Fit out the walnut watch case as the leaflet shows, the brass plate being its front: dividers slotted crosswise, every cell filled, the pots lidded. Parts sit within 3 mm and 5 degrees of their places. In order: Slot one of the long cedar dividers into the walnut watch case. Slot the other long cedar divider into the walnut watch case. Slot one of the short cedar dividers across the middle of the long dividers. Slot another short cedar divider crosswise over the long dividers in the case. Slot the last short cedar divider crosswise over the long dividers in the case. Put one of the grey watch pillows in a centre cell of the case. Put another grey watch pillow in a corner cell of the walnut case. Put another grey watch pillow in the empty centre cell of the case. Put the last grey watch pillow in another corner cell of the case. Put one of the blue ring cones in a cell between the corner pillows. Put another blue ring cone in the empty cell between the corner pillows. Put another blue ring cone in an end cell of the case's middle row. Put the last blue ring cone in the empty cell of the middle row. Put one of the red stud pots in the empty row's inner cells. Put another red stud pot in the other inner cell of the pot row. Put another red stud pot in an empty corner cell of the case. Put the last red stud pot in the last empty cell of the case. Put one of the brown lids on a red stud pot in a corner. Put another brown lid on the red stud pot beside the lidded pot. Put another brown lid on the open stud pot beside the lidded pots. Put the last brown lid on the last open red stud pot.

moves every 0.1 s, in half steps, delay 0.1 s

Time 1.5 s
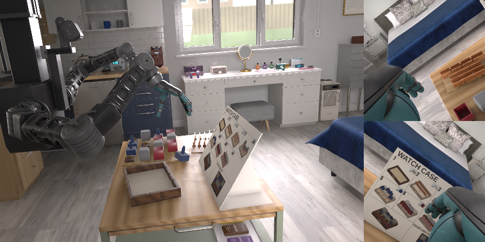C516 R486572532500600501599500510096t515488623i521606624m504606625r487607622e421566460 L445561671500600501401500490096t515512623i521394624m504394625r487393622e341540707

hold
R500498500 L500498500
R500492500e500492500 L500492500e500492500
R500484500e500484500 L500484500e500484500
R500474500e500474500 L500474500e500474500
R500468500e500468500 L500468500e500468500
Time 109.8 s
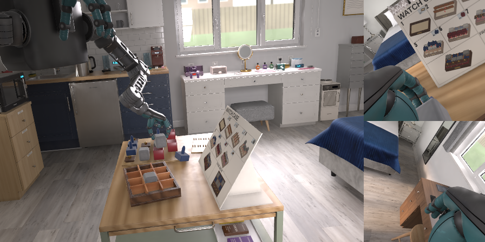C516 R452495404500600501591500459096t515488623i521606624m504606625r487607622e350487426 L467608574505600501403505474045t515484624i524424625m507423625r489457556e436544656

L489530417500494500500e493538411
L494544447500494500500e488526436
L496550472500496500500e488516461
L499540489
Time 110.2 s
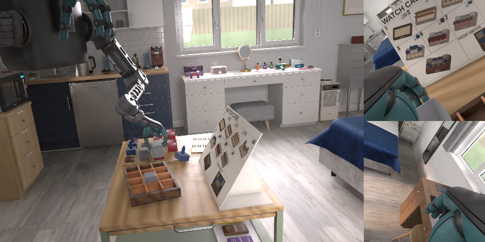C516 R452495404500600501591500459096t515488623i521606624m504606625r487607622e350487426 L464614557504600502405505470045t515484624i524424625m507423625r489457556e434553638

L499522498
hold
hold
L502502504500498500500
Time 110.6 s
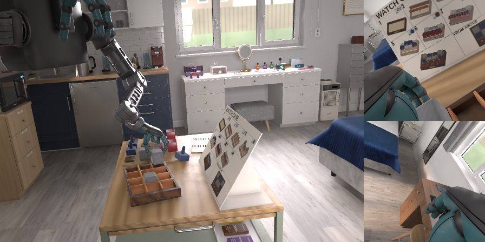C516 R452495404500600501591500459096t515488623i521606624m504606625r487607622e350487426 L464619556505600502405505469045t515484624i524424625m507423625r489457556e433554636

L502508504t502488499
L502518504502500499500
L500528500
L499538498
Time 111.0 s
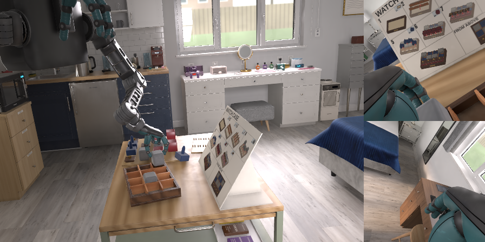C516 R452495404500600501591500459096t515488623i521606624m504606625r487607622e350487426 L464622556505600503405505469045t516484624i524424625m507424625r489457556e433554635

L499544498
L500538500
L500528500
L500514500
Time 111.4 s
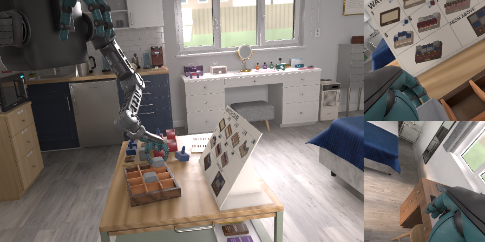C516 R452495404500600501591500459096t515488623i521606624m504606625r487607622e350487426 L464630556505600503405506469045t516484625i524424625m507424625r489457556e431555633

hold
hold
Lt501491499i499504500m499504499
Lt500497500i500501500m500502500
Lt500501500i500499500m500499500
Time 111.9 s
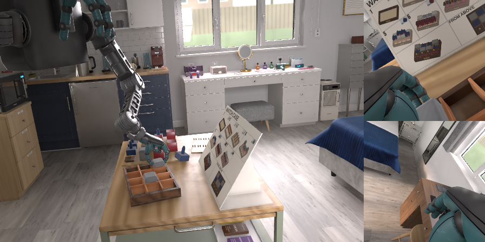C516 R452495404500600501591500459096t515488623i521606624m504606625r487607622e350487426 L464631556505600503405506469045t515484625i524424625m507424625r489457556e430556633

Lt500503500i500497500m500497500
Lt500505500i500495500m500495500
Lt500505500i500495500m500494500r500502504
Lt500503500i500497500m500497500r501501505
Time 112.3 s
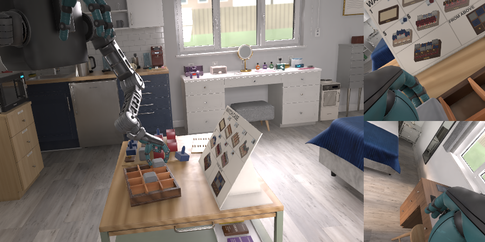C516 R452495404500600501591500459096t515488623i521606624m504606625r487607622e350487426 L464631556505600503405506469053t515488625i524419625m506419625r489457556e430556633

Lr501501505
Lt500499500r501501506
Lr500501505
Lr500501504
